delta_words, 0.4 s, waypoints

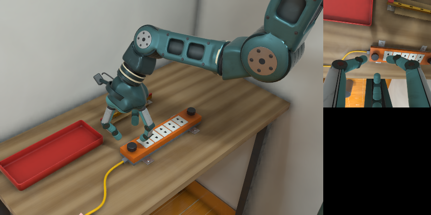R -38 640 737, 10 99 5, 92 -11 38, 53, tips 0 -36 153, 30 17 153, -30 17 153. Base. Camera 733, 3 61 79, 100 -5 0

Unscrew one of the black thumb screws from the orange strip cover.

R left 1 down 42 near 3 tipleft 1 close 15t500509499i491495498m509495498 B500500500
